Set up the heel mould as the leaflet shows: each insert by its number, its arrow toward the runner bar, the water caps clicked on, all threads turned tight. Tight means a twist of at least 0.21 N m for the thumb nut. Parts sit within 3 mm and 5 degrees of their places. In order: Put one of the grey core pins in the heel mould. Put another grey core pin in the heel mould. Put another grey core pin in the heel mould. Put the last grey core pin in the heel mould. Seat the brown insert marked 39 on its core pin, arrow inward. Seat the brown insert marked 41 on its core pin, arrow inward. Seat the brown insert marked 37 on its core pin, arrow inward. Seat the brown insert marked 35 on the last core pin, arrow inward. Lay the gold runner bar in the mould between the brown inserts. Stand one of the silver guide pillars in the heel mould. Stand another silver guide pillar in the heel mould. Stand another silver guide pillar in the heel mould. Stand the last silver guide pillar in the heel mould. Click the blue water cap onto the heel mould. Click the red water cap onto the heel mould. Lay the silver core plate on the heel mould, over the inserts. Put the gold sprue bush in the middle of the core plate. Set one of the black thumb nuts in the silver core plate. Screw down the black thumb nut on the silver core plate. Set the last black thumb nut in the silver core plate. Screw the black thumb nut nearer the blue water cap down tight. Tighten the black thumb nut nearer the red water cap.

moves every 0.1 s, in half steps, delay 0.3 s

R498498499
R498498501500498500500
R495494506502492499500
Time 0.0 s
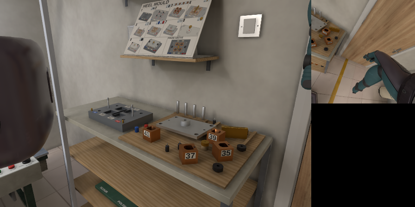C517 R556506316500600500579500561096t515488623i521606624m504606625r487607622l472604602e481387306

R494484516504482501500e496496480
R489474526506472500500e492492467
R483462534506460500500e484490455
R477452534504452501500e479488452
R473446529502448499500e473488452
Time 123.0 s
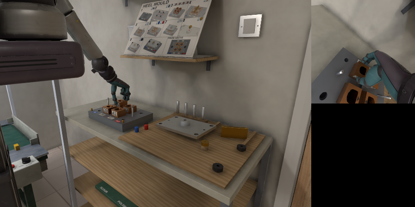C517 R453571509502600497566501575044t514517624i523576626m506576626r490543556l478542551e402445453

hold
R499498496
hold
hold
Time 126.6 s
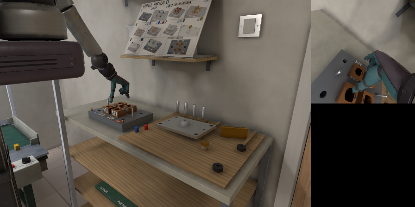C517 R453566509501600499566500575069t515488623i515602625m506544575r490540566l478539560e404440452

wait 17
R521488485t500510502i500494501
R545482470500498500500t500517502i500488501
R579488449500496500500t500516501
R601500434500492500500t500511500
R614510426500492500500t500510500i500494499
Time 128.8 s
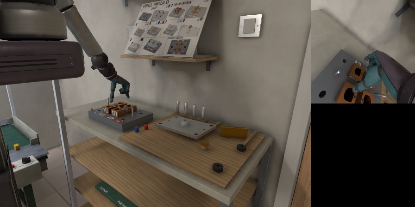C517 R455566508501600499566500575063t515492624i515598626m506544575r490540566l478539560e404440452

R619512423502492501500t500513500i500491500
R619512423502490501500i500490500
R620512420502490501500t500509500i500489500
R623510422501488502500t500509500i500489500
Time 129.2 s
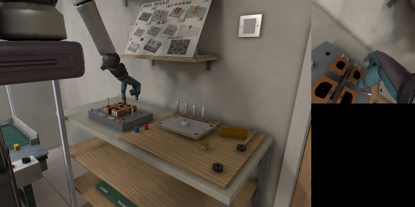C517 R471566498502600498564500577041t515509625i515588626m506544575r490540566l478539560e426433454

R623510422501488502500t500505500i500491500
R625508421500488500500t501508498i501490498m500500499r500500499l501501499
R625508423502486499500t500503500i500495500m501500500r499500500l501500500e644508422
R625506423502486499500t501509498i501490498m500500499r500500499l500500499
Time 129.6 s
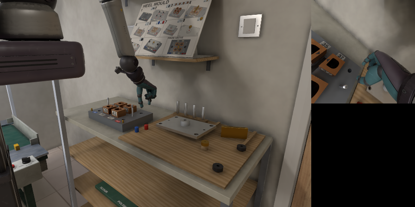C517 R491568486501600499559500581022t515521625i515574626m506543574r490540566l478539560e454432451

R625504423501484502500t501519495i502481495m500500497r500500497l500500498
R625502423501484502500t500503499i500496499m499500500r501500500l500500499
R625500423501482502500t499493502i499507502m500500501r500500501l500500501
R622500426502482501500
